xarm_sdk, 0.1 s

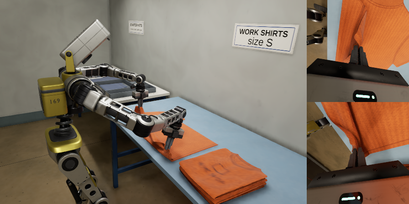R 448 -326 61, -33 0 -95, 91 -27 -31, 4. L 519 142 131, 0 0 -100, 100 8 0, 4. Base. Camera -183 -1213 724, 48 81 -34, 86 -51 2
right.set_servo_cartesian([447.8, -325.8, 61.0, -161.7, 5.2, 75.0])
right.set_gripper_position(30)
left.set_servo_cartesian([518.9, 141.9, 131.4, -179.7, 0.0, 94.6])
left.set_gripper_position(27)
base.move(0.0, 0.0, 0.0)

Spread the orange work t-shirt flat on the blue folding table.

right.set_servo_cartesian([454.1, -325.1, 56.9, -160.8, 7.2, 71.0])
right.set_gripper_position(9)
left.set_servo_cartesian([536.9, 141.6, 114.9, -180.3, 0.0, 96.0])
left.set_gripper_position(8)
